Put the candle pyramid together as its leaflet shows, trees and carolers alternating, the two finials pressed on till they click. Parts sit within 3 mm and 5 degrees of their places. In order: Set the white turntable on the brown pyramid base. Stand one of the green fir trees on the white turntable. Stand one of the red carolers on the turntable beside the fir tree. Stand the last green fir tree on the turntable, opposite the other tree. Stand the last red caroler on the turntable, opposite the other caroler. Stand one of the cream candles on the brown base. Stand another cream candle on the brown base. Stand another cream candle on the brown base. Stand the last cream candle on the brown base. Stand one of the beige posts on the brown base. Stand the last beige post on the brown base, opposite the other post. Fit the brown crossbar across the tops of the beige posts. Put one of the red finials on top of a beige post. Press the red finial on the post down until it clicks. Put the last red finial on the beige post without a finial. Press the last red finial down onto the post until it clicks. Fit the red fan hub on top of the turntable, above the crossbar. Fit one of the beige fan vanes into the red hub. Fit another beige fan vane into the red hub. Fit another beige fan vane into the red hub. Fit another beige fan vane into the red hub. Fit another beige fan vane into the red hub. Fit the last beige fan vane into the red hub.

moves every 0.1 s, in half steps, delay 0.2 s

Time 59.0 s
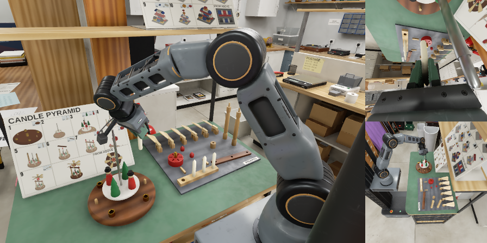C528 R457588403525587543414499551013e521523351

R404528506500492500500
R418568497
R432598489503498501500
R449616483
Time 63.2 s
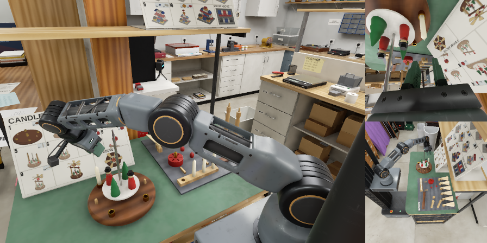C528 R430603400522587544412498547028e501548354

R608452532485532510500
R616478531483532513500
R621500527483532513500
R623518520485534512500
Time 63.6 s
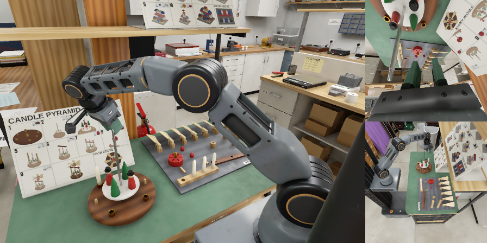C528 R450589406523592531422498563028e518528357

R619534515486532514500
R616548512487532516500
R612560509490526512500
R606566509494516507500
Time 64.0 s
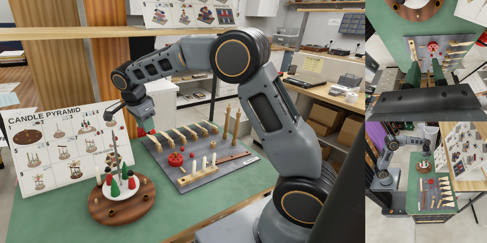C528 R477594410518597515440499580028e535516357

R600570511
R599576514500502500500
R592576512
R574568510
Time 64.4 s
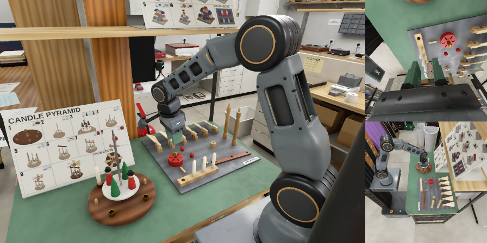C528 R500609412514599509449499586028e543513358

R550558509
R523542504
R504526500
R500510500
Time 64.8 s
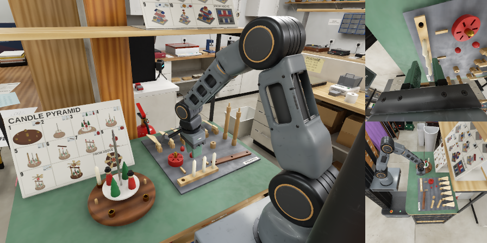C528 R515624415514599509449499586028e544515363

R500502500
hold
hold
R500512500
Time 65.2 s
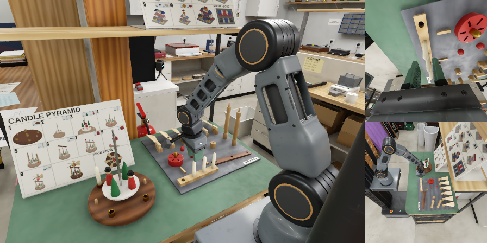C528 R515626414514599510449499586028e543516364

R500526500
R498546501499500498500
R498560501
R500554500
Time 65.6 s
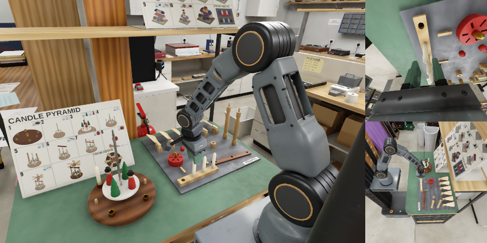C528 R515632414515598509449500586028e541518367

R500534500
R500516500
hold
hold
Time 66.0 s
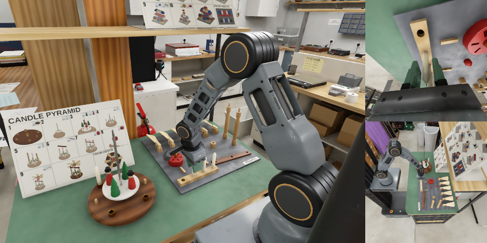C528 R514640415515598509449500586028e537522371

hold
R500500500500500500481
hold
hold
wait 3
